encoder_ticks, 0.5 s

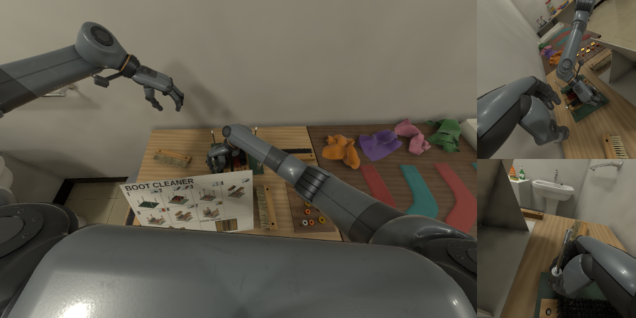R joints 42 3 -52 57 78 -64 -38, 453 137 53, -43 6 -90, 13 99 0, 10, tips 17 31 123, 24 57 125, 6 60 124, -14 43 56. L joints 57 84 -66 84 -48 66 102, 543 281 341, 0 0 -100, -18 98 0, 44, tips 17 -16 123, 26 -77 125, 6 -77 124, -13 -40 66. Torso joints 783. Base. Head 4 60. Camera 117 5 741, 50 3 -87, 7 -100 0
2524,2083,1461,2695,2940,1314,1620,10,17,31,123,24,57,125,6,60,124,-14,43,56,2698,3000,1297,3008,1499,2802,3209,44,17,-16,123,26,-77,125,6,-77,124,-13,-40,66,783,0,0,2048,2093,2731

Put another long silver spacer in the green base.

2526,2083,1461,2697,2940,1313,1622,14,17,30,123,24,59,125,6,61,124,-13,42,56,2698,3000,1297,3008,1499,2802,3209,44,17,-16,123,26,-77,125,6,-77,124,-13,-40,66,783,0,0,2048,2094,2731
